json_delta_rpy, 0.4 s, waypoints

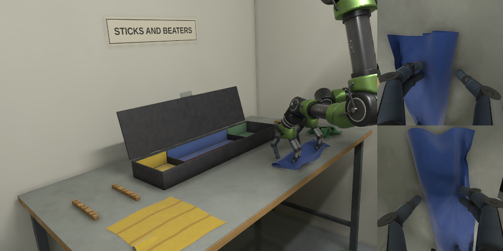R 338 -95 827, 0 0 -100, -100 0 0, 73, tips 0 -46 146, 12 45 146, -12 45 147. L 341 107 824, 0 0 -100, 100 0 0, 59, tips 0 39 145, 12 -37 147, -12 -38 146. Base. Camera -282 1231 1295, 72 -66 -24, -69 -72 -8

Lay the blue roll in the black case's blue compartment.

{"right": {"position": {"x": -0.1, "y": -0.7, "z": -10.2}, "rotation": {"roll": 0.0, "pitch": -0.1, "yaw": 0.0}, "grip": 0.59, "thumb": {"thumb_x": 0.0, "thumb_y": -0.3, "thumb_z": 0.0}, "index": {"index_x": 0.0, "index_y": 0.4, "index_z": 0.0}, "middle": {"middle_x": 0.0, "middle_y": 0.4, "middle_z": 0.0}}, "left": {"position": {"x": 0.4, "y": -0.3, "z": -8.1}, "rotation": {"roll": 0.0, "pitch": -0.1, "yaw": 0.0}, "thumb": {"thumb_x": 0.0, "thumb_y": 0.3, "thumb_z": 0.0}, "index": {"index_x": 0.0, "index_y": -0.3, "index_z": 0.0}, "middle": {"middle_x": 0.0, "middle_y": -0.4, "middle_z": 0.0}}}
